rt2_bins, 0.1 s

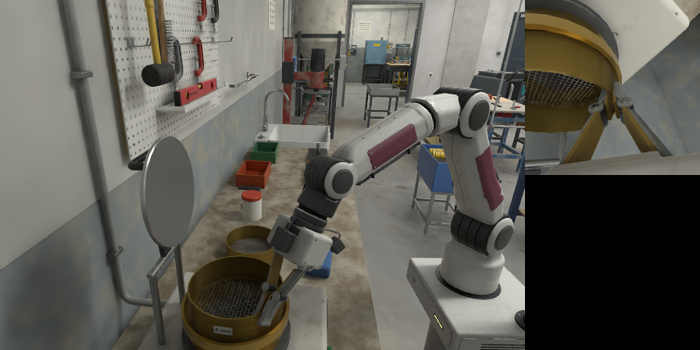R 604 349 1070, 42 32 -85, -60 80 1, 2. Camera 594 842 1540, 2 -93 -37, -100 -2 0

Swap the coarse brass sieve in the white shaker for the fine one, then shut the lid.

0 128 128 130 128 128 128 255
